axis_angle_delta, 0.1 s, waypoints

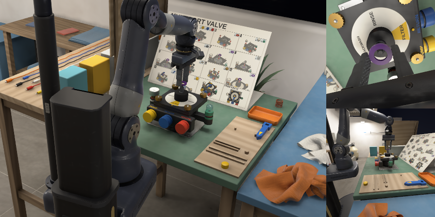R 480 -84 184, 0 0 -100, -97 25 0, 37. Base. Camera -966 -470 870, 84 27 -48, 32 -95 4

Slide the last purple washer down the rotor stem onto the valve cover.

position: 0.0 -0.1 -0.3; rotation: 0.05 -0.28 -0.96 0.6; gripper: 3.4
base: 0.0 0.0 0.0
